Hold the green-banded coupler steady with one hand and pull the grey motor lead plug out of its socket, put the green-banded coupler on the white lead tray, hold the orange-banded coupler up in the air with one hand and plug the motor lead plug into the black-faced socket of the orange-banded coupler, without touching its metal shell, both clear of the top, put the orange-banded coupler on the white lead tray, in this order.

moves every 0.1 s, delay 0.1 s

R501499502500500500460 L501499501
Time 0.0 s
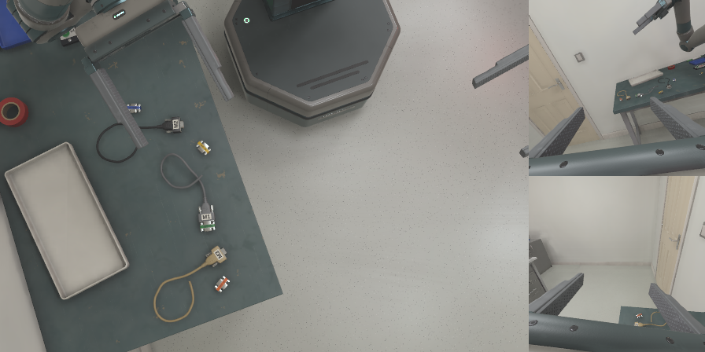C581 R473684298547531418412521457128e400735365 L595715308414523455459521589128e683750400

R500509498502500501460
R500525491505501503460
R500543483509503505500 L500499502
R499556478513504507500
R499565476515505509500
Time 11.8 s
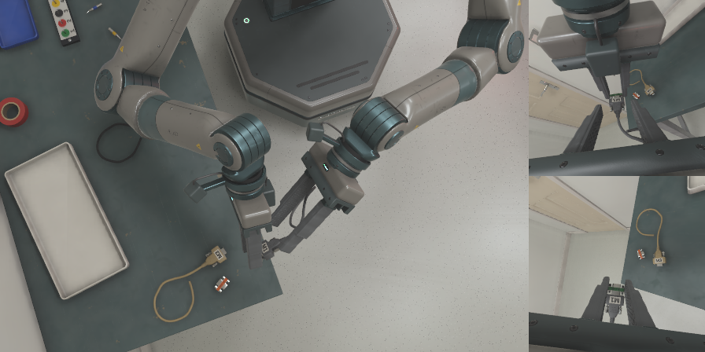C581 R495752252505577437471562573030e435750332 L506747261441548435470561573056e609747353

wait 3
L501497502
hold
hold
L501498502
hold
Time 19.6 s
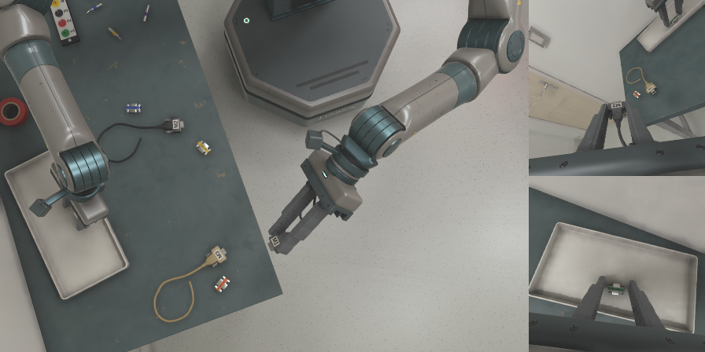C581 R401788274465591477445500584046e393721369 L506750258441548435470562573033e609747353

R516462494496507493500
R529467489495512489500e503484484
R538475484494515486514e507490478
R541482482494517485500e511506478
R543489481494517484500
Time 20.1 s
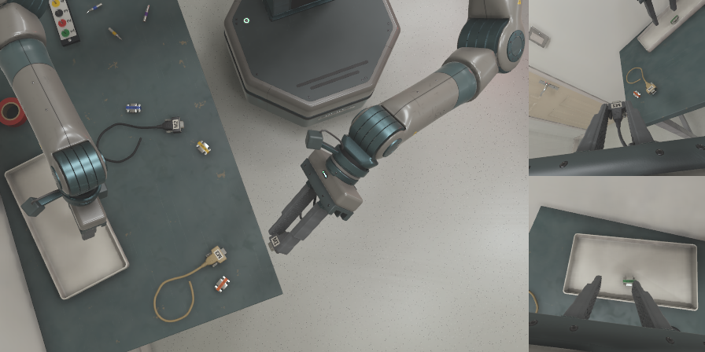C581 R410776270473593476458511590060e394716365 L506750258441548435470562573033e609747353

R546493480495518483500
R554494476495521481500
R563496472495524479500
R569497469496526477500
R571499468497526476500
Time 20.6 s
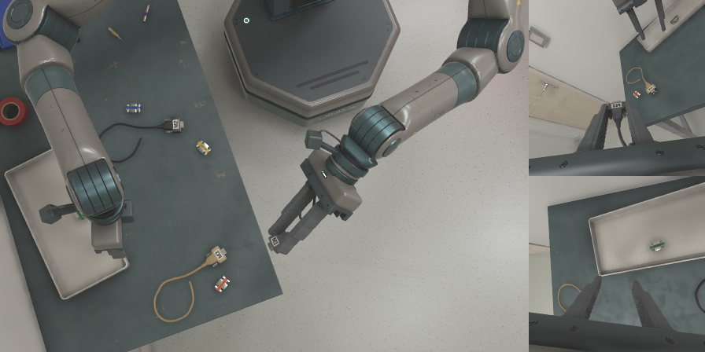C581 R431774260491596475491525597060e403728355 L506750258441548435470562573033e609747353

R571500468499527475500
R571501468500527475500
R570501468502527475500
R569502469503526476500
R565504471504525477500e552525471
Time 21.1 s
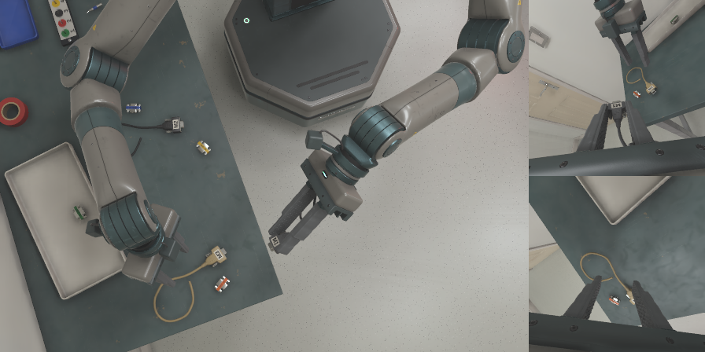C581 R460774247516595474537519591060e422743339 L506750258441548435470562573033e609747353

R558507475505522480500
R544512482504517484500
R529515488503512489500
R515513495501507493500
R507507499
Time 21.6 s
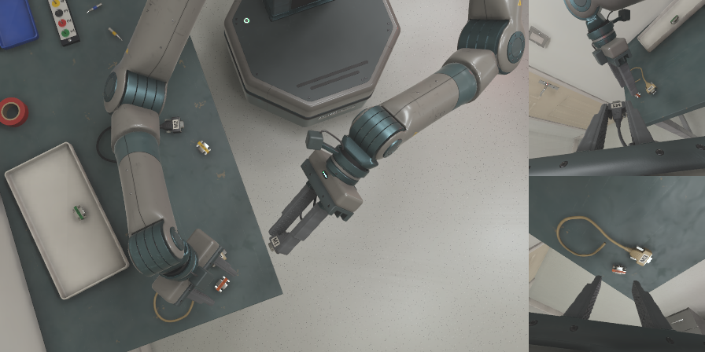C581 R479779238531591474562501579060e439752331 L506750258441548435470562573033e609747353

hold
hold
hold
R501500501500500500486
R501507500
R501515500
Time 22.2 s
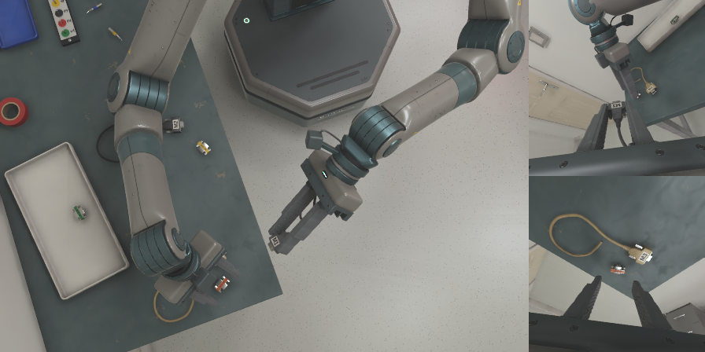C581 R480780237533591473563500577048e440753331 L506750258441548435470562573033e609747353

R500519500
R500517501
R500513501
R501510502
hold
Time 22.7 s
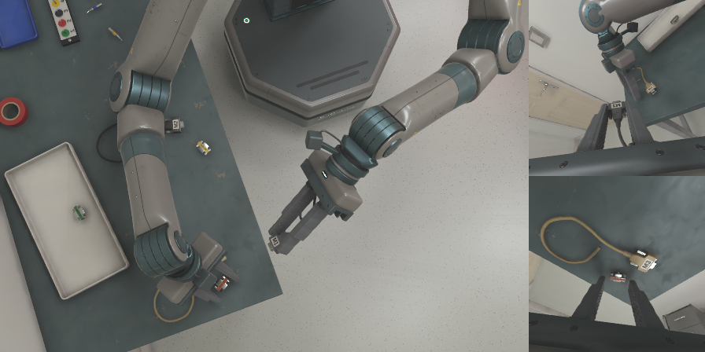C581 R480787237533591473563500577046e441756333 L506750258441548435470562573033e609747353

R501502501
hold
R500499501500500501460
R500498501500500501460
R500498501500500500462
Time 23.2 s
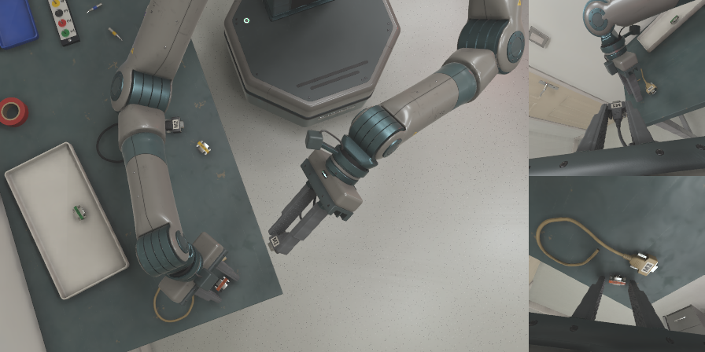C581 R481789237533591473563500577037e441756333 L506750258441548435470562573033e609747353

hold
hold
hold
R501489501501504498500 L501495499491508489500e508482492
R502479501502509495500 L502491497481517479500e516467485
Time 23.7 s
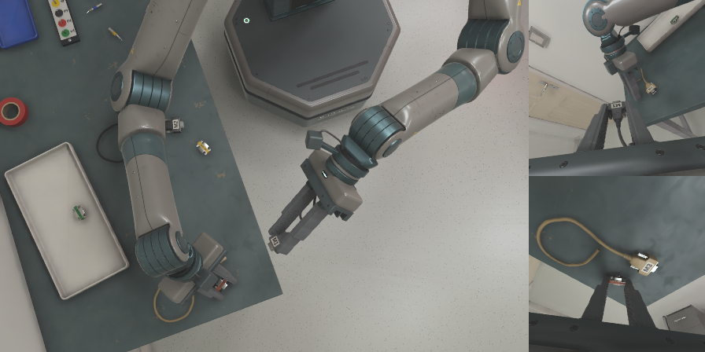C581 R481789237533591473563500577030e441756333 L506750258441548435470562573033e609747353

R504472500504514492500 L504488495474523470500e521455482
R505472500505518489500 L505489495471526468500e520454483
R507474500507521487500 L504489496471527468500e518451484
R508477499508523485500 L504489496471527468500
R510479499510525483500 L504488496470527468500
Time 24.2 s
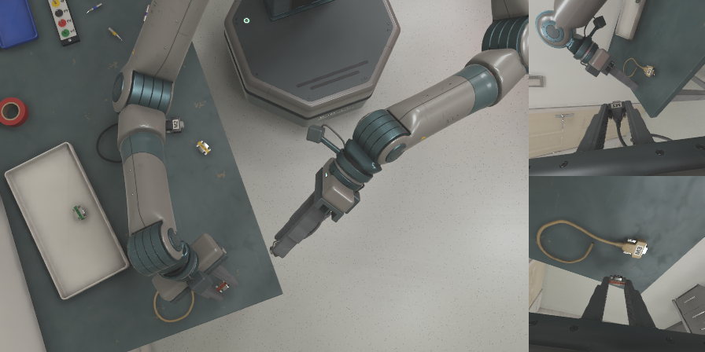C581 R482780236538588471577488563030e442756332 L507747256440548437517585549033e616731347

R511480498510525483500 L504488496470527468500
R512480498511525482500 L504489495470527468500e506451491
R513480497511524482500 L504489495470527469500e505451493
R514480497512524482500 L504489496470528469500
R514481497513524483500 L504489496470528469500
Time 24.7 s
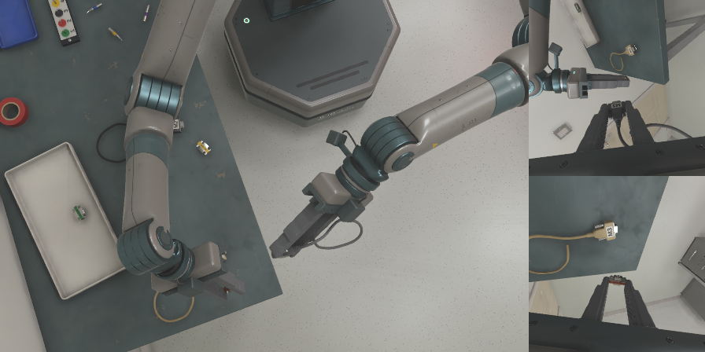C581 R486772235548582469587460530030e447758331 L508742254438550439565576496033e621712343

R514481497513523483500 L504489495469528469500
R515482497514523482500 L503489495469528470500
R515482497514522481500 L503489495468528470500e492463499
R515482497515522481500 L503489495468528470500
R515482497515521482500e514500494 L503489494468528470500
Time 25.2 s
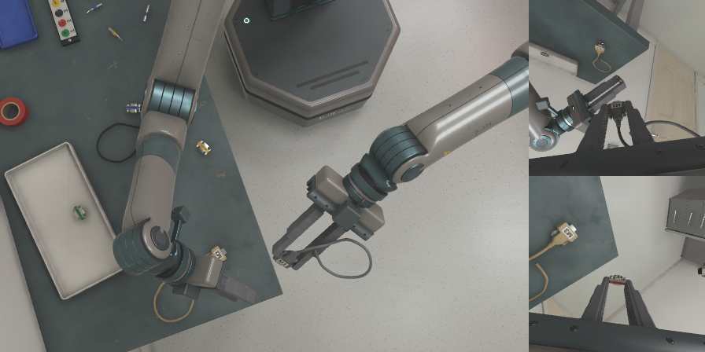C581 R492765233558575467577437491030e455760328 L509739251436551442576530442033e620695341

R515482497516520482500e510498495 L503490494468528471500
R515482497516520481500e511498495 L502491493468529471500
R515481498517520480500 L502493492468529471500
R518479498520522478500 L500496490467529472500
R519476499523523476500e514500495 L499500489468527474500
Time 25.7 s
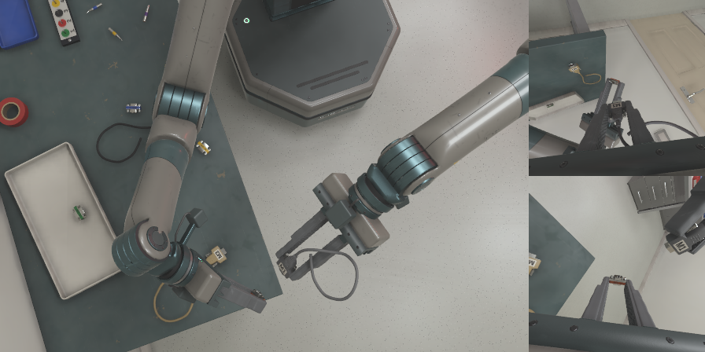C581 R498758232566566465550426455030e460760326 L510735248435553445546469417033e617687341

R519474503522521477500e510501497 L497507487476521480500
R516474508519517480500e503501500 L495512487485513488500
R511481509513511487500e501501500 L496510491493506494500
R506489506 L498505496
hold
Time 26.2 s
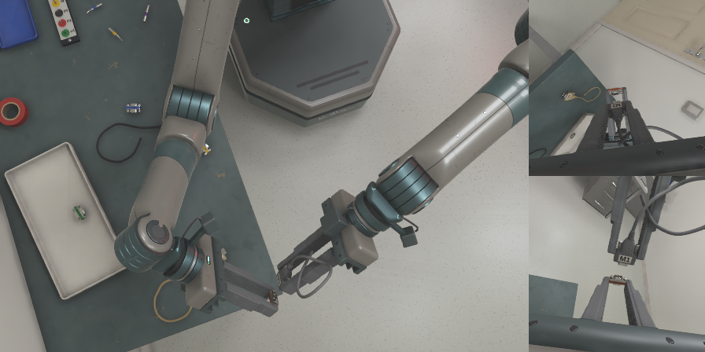C581 R504749233574556463513434426030e464761326 L509738242434553447511437423033e611696340

L501499501499500500500
hold
L501499502
L500500500
L500503497499500499500
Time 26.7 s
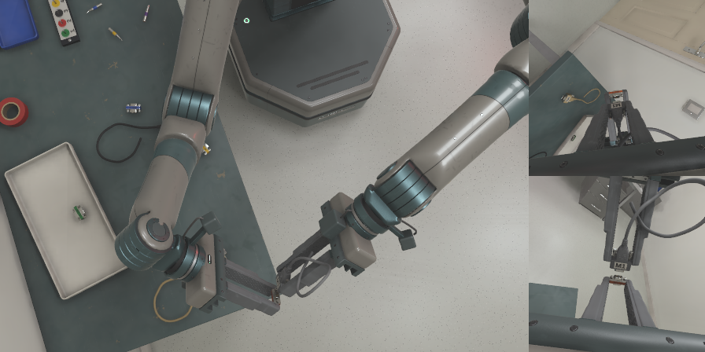C581 R505748233575555463510436424030e464761326 L508739241434553447510436424033e611696340

L499505495
L499505496
L498504497
L498504498
L499503498
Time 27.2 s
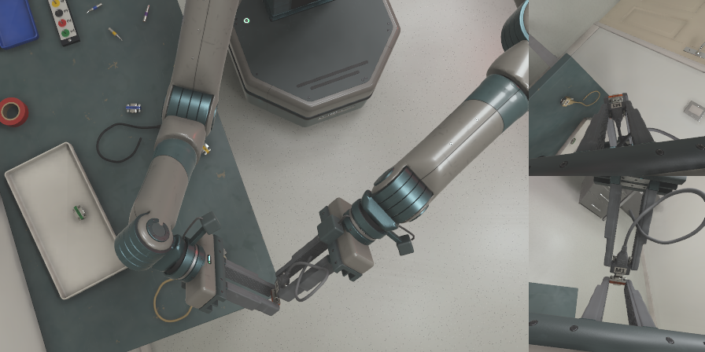C581 R505748233575555463510436424030e464761326 L508741239435553446509435424033e608699340

hold
hold
L501499501499499500500
hold
hold
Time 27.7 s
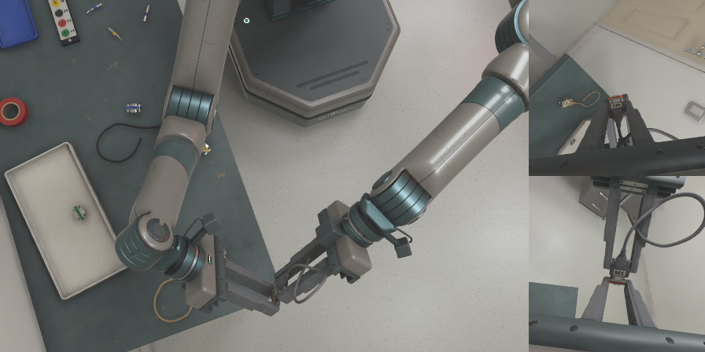C581 R505748233574556463510436424030e464761326 L507742238434553446510435424033e607700340

hold
R502496504500499499500 L500502499
R502495505500498498500 L499504497
R503494506 L499505496496498500500
R503493506 L499505496494497499500
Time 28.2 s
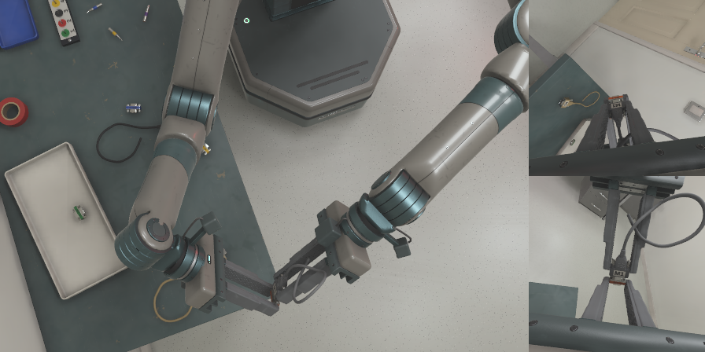C581 R504748233574555463510436424030e464761326 L507742238434553446510435425033e606701340

R504492507 L500504495500498498500
L501502495508501498500
L500503496503500499500
R503494507500497498500 L500504497494497500500e498501500
L500504497496497500500e494501499
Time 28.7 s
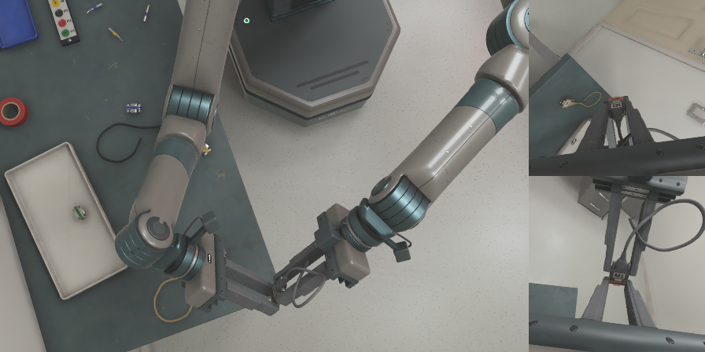C581 R505748233574555462509435424030e464762326 L507743237435555447509437423033e603701340

L502502497504500499500e479504499
L501502497502500499500e485505500
R502494506 L500503498494497500500
L500503497497497500500
R504493506 L501501497504500499500
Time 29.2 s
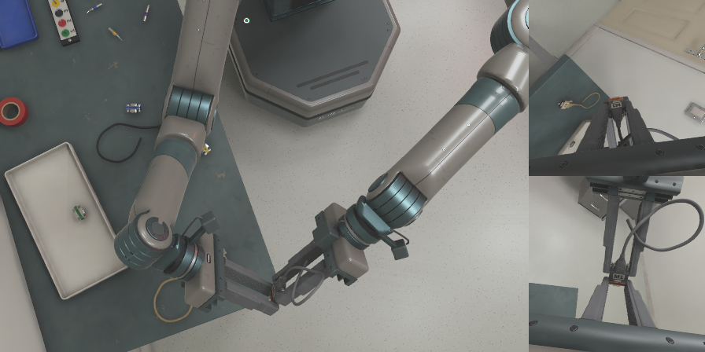C581 R505748233575555462509435424030e464762326 L507743237435553445510434425033e605700340

L501502497503500499500
L500503498495498500500
L500503498495497500500
L501502499499499500500
L500502499502500499500
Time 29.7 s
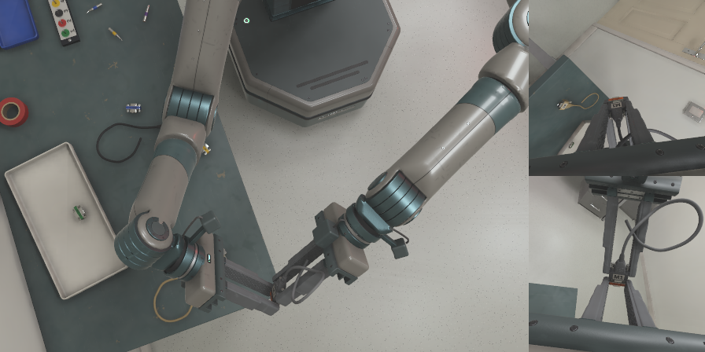C581 R505748233575555462509435424030e464762326 L507743237435553445510434425033e605700340

hold
R502496504 L500501500500499500500
R501497503499498500500 L502499502499499500500
R501498502499499500500 L503496504
R500500501 L503495505499500500500
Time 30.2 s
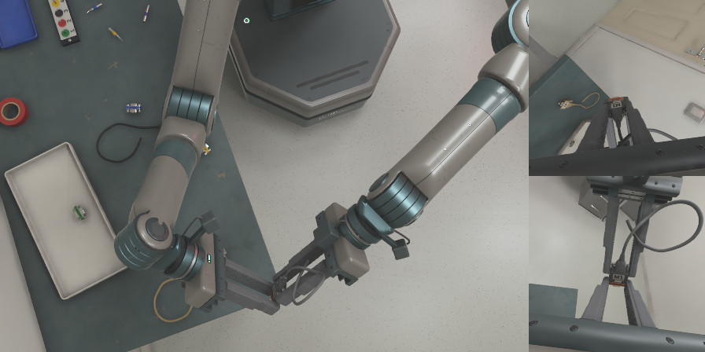C581 R505748233575555463510435424030e464762326 L507743237435553446510435424033e605700340

R499500500500500501500 L503495505
L502495505
hold
hold
hold
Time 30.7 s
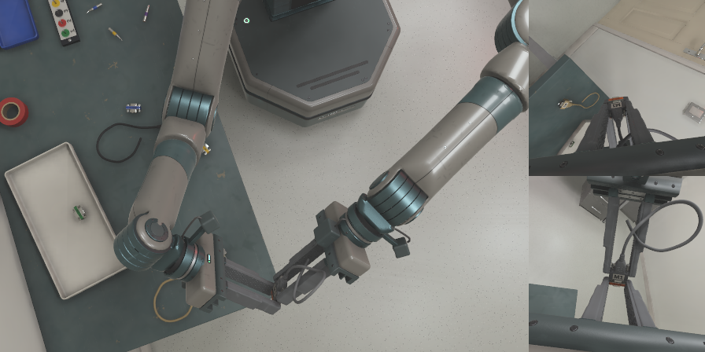C581 R505747234576554464511435425030e464761325 L507743238435553445510435425033e606699340

L502497503500501500523
L503497503
L510492509e513493501
R499499501 L519485517e528483501
R490500502499500501500 L529476525e543470504
R478501502497498502500 L535470530
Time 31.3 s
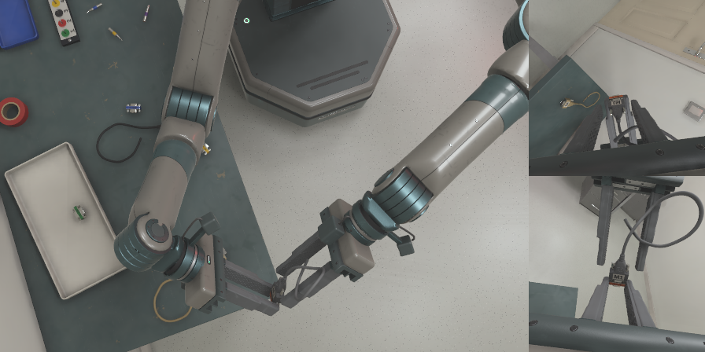C581 R505748233575555463511435424030e464761325 L510741239435553446510435425056e610697340

R462504506492494507500 L536470532
R450505509487490512500e453489511 L533472530
R440506514482485518500e443485516 L528475527
R435507517479481522500 L523480523
R433506519478478524500 L515486516
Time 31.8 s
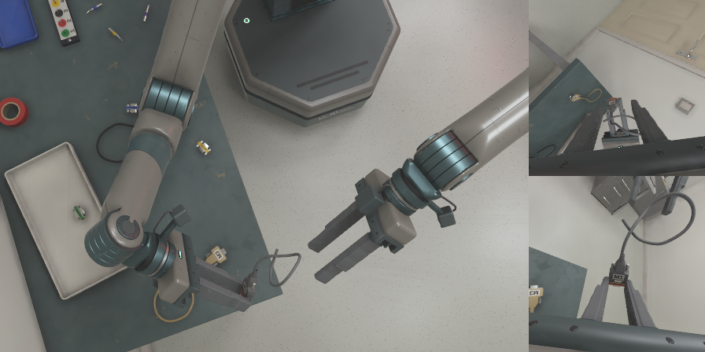C581 R489750235571559463525429435030e451758329 L523730250435553445510435425056e630682344

R432507520478476525500
R431507520478475525500e447476522
R431507520479474525500e445472526
R431507520480474525500
R431506521481473525500
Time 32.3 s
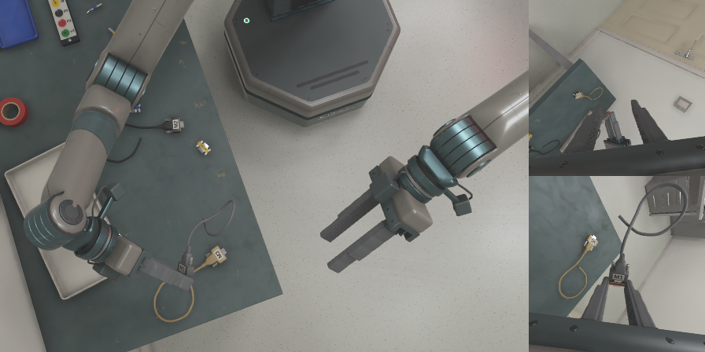C581 R461754242561571464566430474030e428750339 L527727254435553446509435425056e635679346

R431507521482472525500 L501499502
R431509521483471525500
R431511521484470525500
R432512521485469525500
R433515521486469525500
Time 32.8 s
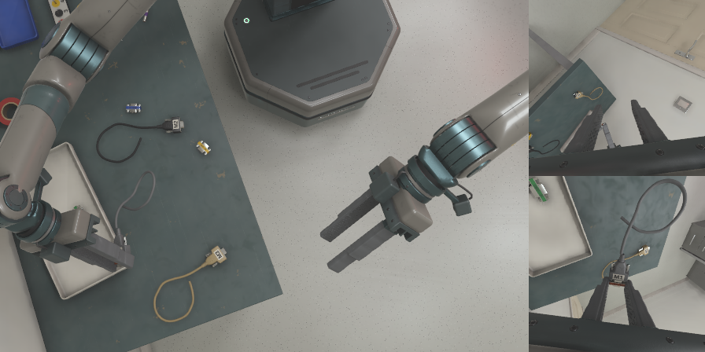C581 R432758250549581466587457522030e412740349 L527727254435553446509435425056e635679346

R436520520487469524500
R447531516489470522500
R460542512491473520500
R476548508494480515500
R488548505496488509500
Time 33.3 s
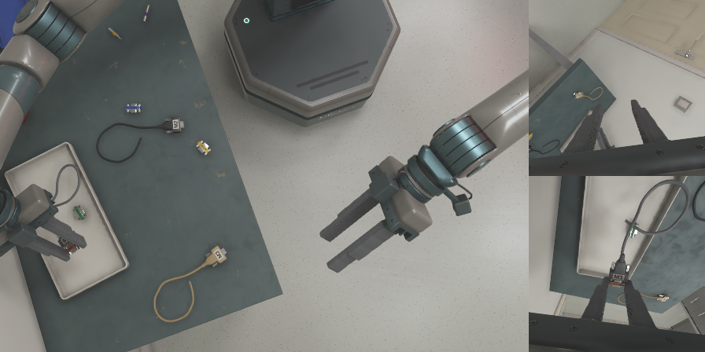C581 R408769257535588469577491563030e404734356 L527727254435553446509435425056e635679346

R496540503498494505500
R499533503
R501522502
R501515502
R501508501
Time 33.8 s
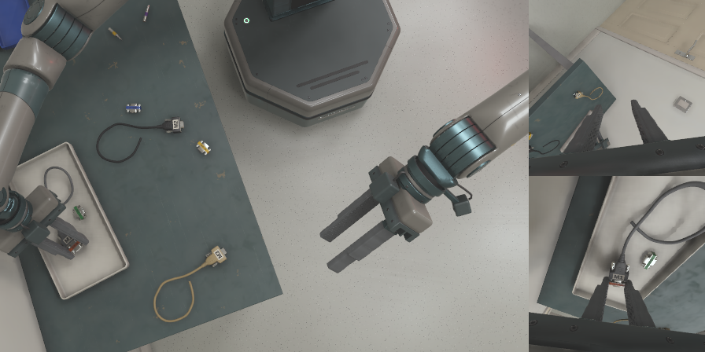C581 R404785257531590470570500572030e405740359 L527727254435553446509435425056e635679346

hold
hold
hold
R501499502500500500520
hold
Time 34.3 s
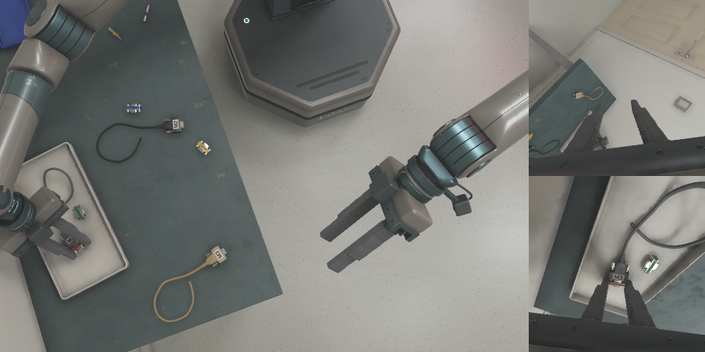C581 R404788257531590470570500572030e406741359 L527727254435553446509435425056e635679346

hold
hold
R500496501
R501485501
R501472502
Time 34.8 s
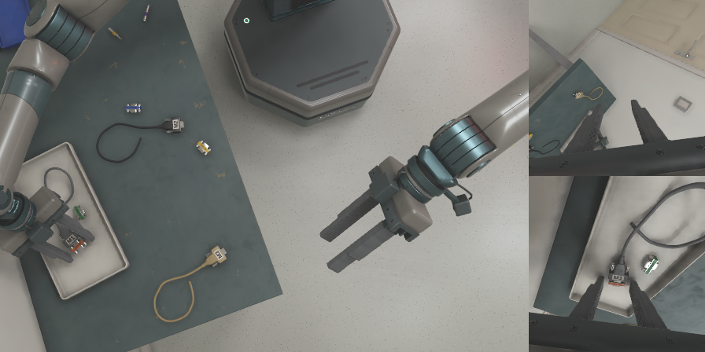C581 R404788257531590470570500572050e406741359 L527727254435553446509435425056e635679346

R503459506
R506451511
R509450516
R512452520
R513459521
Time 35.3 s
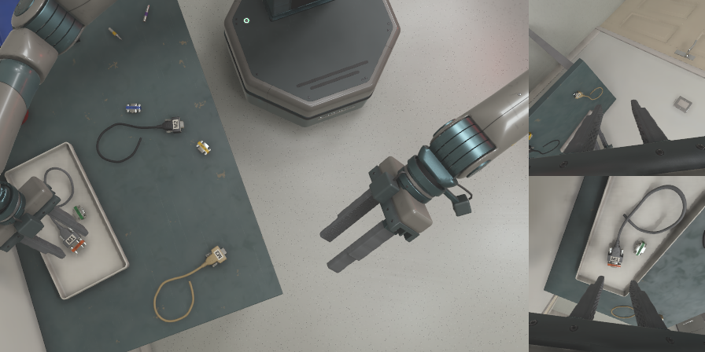C581 R406771260531590470570500571050e402736360 L527727254435553446509435425056e635679346

R512465519
R509477513500500499500
R505488508
hold
hold
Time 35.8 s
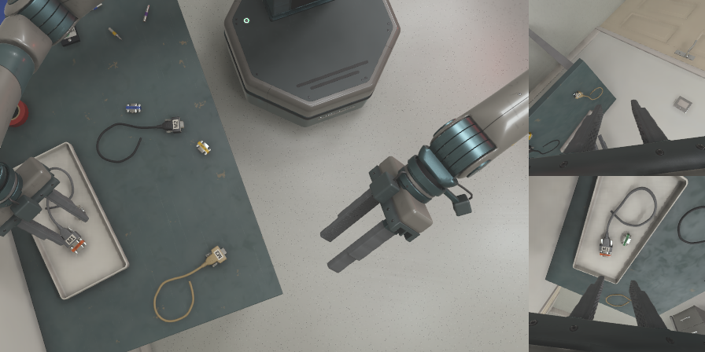C581 R410760266531590470570500571050e400734364 L527727254435553446509435425056e635679346

hold
hold
hold
hold
hold
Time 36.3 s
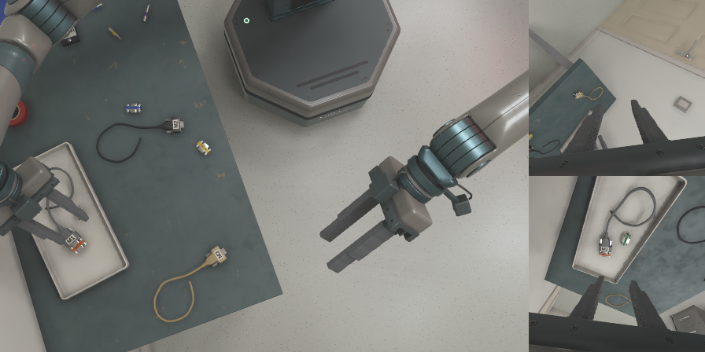C581 R410760266531590470570500571050e400734364 L527727254435553446509435425056e635679346

hold
hold
hold
hold
hold
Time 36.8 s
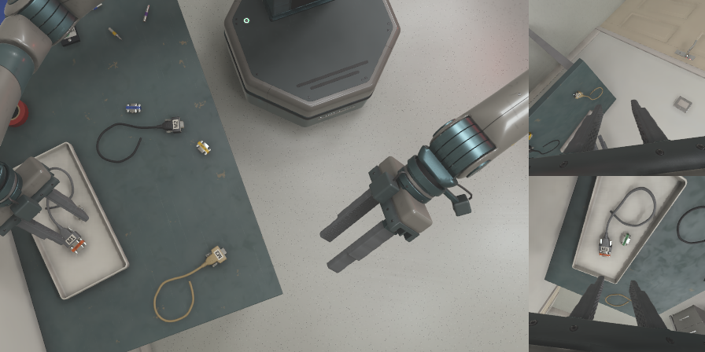C581 R410760266531590470570500571050e400734364 L527727254435553446509435425056e635679346

done
